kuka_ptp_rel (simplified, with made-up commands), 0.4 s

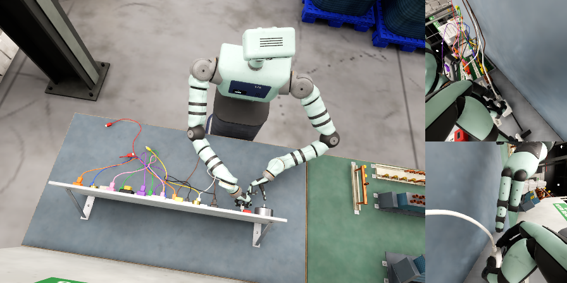R joints 60 10 -40 60 66 -53 -49, 625 72 58, 57 4 -82, -3 100 3, 6, tips 15 26 91, 15 52 92, 5 38 53. L joints 48 54 -68 105 -20 -31 25, 570 131 75, 94 8 -34, -8 100 0, 61, tips 13 10 103, 13 -89 104, 5 -37 62. Torso joints 238. Base. Camera 764 -136 1290, -36 0 -93, -15 99 6

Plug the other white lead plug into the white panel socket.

R: PTP_REL {A1 1.59, A2 -0.88, A3 0.40, A4 -3.80, A5 1.70, A6 1.11, A7 -2.89}
R: GRIP(0.0)
L: PTP_REL {A1 0.04, A2 -0.06, A3 -0.01, A4 -0.15, A5 -0.01, A6 0.10, A7 0.00}
L: GRIP(60.5)
